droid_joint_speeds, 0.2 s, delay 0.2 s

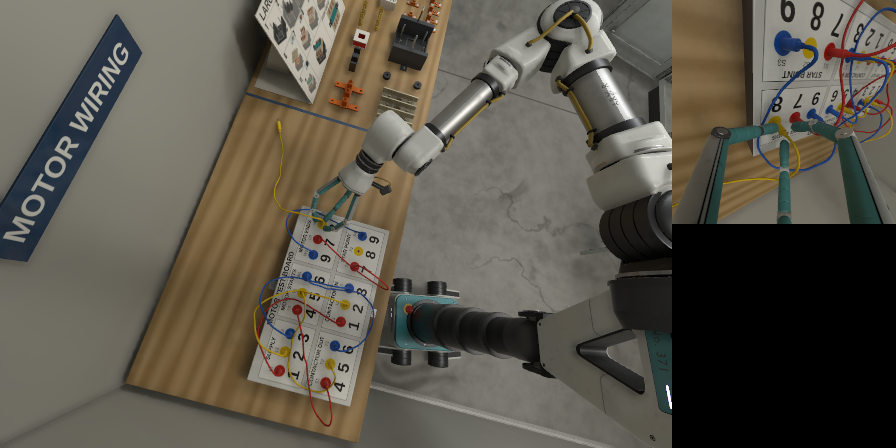R joints 83 80 -106 125 79 -34 -8, 522 -267 73, 37 48 -80, 49 63 60, 23, tips 0 -16 199, 16 10 200, -16 10 200. Torso joints 428. Base. Camera 565 -60 847, -10 -25 -96, -99 -7 12

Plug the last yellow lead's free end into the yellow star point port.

[0.13, 0.22, 0.12, 0.12, 0.28, -0.21, -0.22, 0.88, 0.000, 0.000, 0.000, 0.000, 0.000, 0.000, 0.000, 0.000, 0.000, 0.000, 0.000, 0.000, 0.00]
